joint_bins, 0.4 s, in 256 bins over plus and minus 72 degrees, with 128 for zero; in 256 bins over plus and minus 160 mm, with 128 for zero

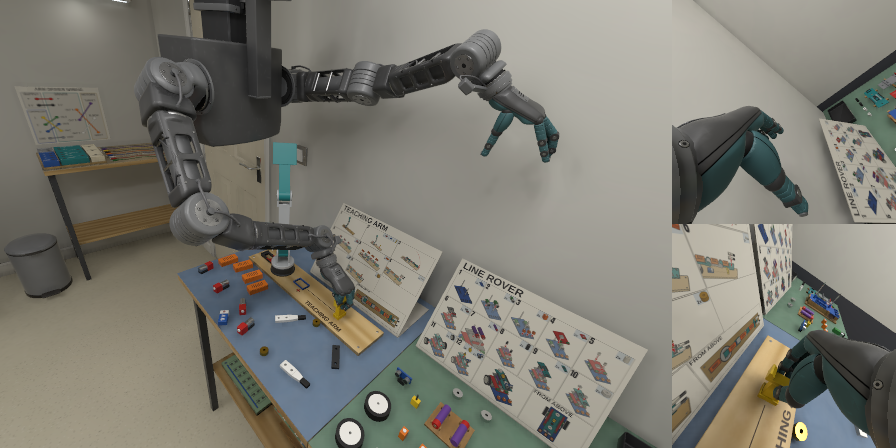R joints 40 22 -89 85 3 -70 103, 476 -46 922, 3 6 -100, 96 -28 1, 10, tips 15 33 124, 23 58 126, 7 58 124, -10 43 56. L joints 95 -7 -63 27 34 -73 27, 790 54 1452, 14 25 -96, -99 2 -14, 96, tips 15 12 123, 21 -106 124, 4 -106 125, -13 -107 122. Torso joints 623. Base. Camera 771 -719 1591, -40 78 -47, 86 50 10

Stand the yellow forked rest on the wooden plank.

128 128 128 127 128 129 128 41 126 106 135 130 142 132 129 139 132 128 128 128 128 128 128 128 128 128 128 255 128 128 128 128 128 128 128 128 128 128 128 128 128 128 128 128
